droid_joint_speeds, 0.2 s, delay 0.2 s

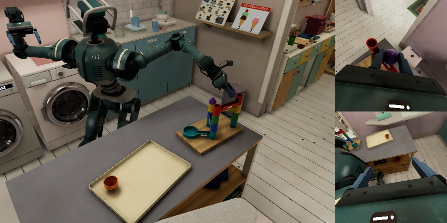R joints 59 79 10 123 -45 90 0, 266 -245 473, 41 73 -55, 89 -46 5, 110. L joints 66 143 -77 96 -113 63 68, 8 804 285, -14 70 -70, 98 19 0, 39. Torso joints 369. Base. Camera 1092 899 889, -76 -32 -57, -39 92 1

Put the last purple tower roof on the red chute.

[0.00, 0.00, 0.01, 0.00, 0.00, 0.00, 0.00, 0.00, 0.00, 0.01, 0.00, -0.02, 0.01, -0.01, -0.03, 0.74, 0.000, 0.000, 0.000, 0.00]
